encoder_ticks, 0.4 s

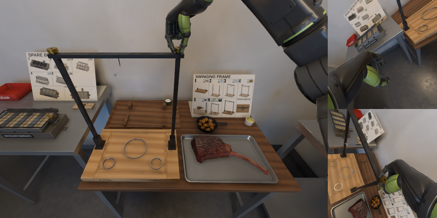R joints 109 18 -65 68 87 -89 12, 552 -38 1300, 1 -1 -100, 77 64 0, 2, tips 12 33 123, 22 57 123, 7 44 70, -10 42 61, -21 41 56. L joints 90 138 -89 113 104 -57 -23, 179 580 1024, -1 -2 -100, -100 -9 2, 42, tips 15 -18 124, 24 -75 125, 7 -76 125, -10 -40 66, -22 -39 60. Torso joints 458. Base. Head 0 41. Camera 105 3 1436, 76 0 -65, 0 -100 0
3288,2258,1311,2817,3034,1032,2189,2,12,33,123,22,57,123,7,44,70,-10,42,61,-21,41,56,3072,3616,1037,3339,3235,1396,1788,42,15,-18,124,24,-75,125,7,-76,125,-10,-40,66,-22,-39,60,458,0,0,2048,2047,2509

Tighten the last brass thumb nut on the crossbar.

3288,2262,1312,2816,3034,1033,2187,13,16,25,124,14,67,125,6,44,69,-10,42,61,-22,41,56,3070,3618,1039,3344,3234,1396,1791,42,15,-18,124,24,-75,125,6,-76,125,-10,-40,66,-21,-39,59,458,0,0,2048,2047,2509
